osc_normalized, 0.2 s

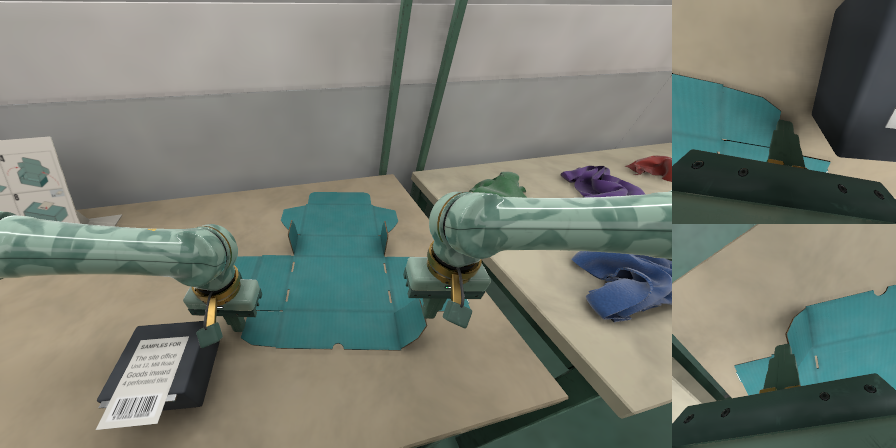R 426 -169 873, 0 -1 -100, 2 100 -1, 0. L 430 194 812, 0 2 -100, 2 100 2, 0. Base. Head 0 41. Camera 192 0 1282, 76 0 -65, 0 -100 0

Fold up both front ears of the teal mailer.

[0.003, 0.156, -0.007, 0.031, 0.002, 0.002, 1.00, 0.000, 0.008, -0.001, 0.000, 0.000, 0.000, 1.00, 0.000, 0.000, 0.000, 0.000, 0.000]
